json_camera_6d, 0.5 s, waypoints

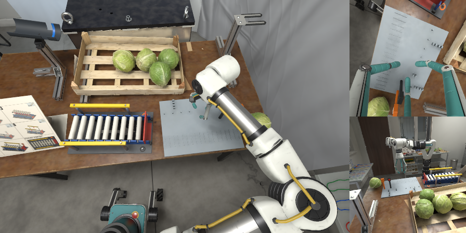R 122 -28 772, -8 37 93, 7 -93 37, 47, tips 0 -29 199, 26 15 200, -26 15 200. Base. Camera 868, 3 -41 -91
{"arm": {"position": [0.122, -0.028, 0.772], "rotation": [-0.995, -0.091, -0.047, 0.067, -0.926, 0.372], "gripper": 0.047, "thumb": [0.000, -0.029, 0.199], "index": [0.026, 0.015, 0.200], "middle": [-0.026, 0.015, 0.200]}, "base": [0.000, 0.000, 0.000]}

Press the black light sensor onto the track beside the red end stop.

{"arm": {"position": [0.263, -0.056, 0.811], "rotation": [-0.998, -0.059, -0.004, 0.052, -0.909, 0.414], "gripper": 0.047, "thumb": [0.000, -0.029, 0.199], "index": [0.026, 0.015, 0.199], "middle": [-0.026, 0.015, 0.200]}, "base": [0.000, 0.000, 0.000]}
